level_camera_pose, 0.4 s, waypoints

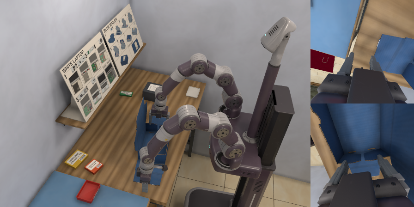R 77 1291 1426, -1 100 1, -99 -1 14, 90. L 10 1324 994, 0 100 0, 13 0 99, 50. Base. Camera 2174, 3 62 78, 100 -4 0
R519823606499600501401499514090 L502831498500600500513500599050 B500500500

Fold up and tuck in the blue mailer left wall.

R519825606501600500401501514090 L501839500501600500517499599050
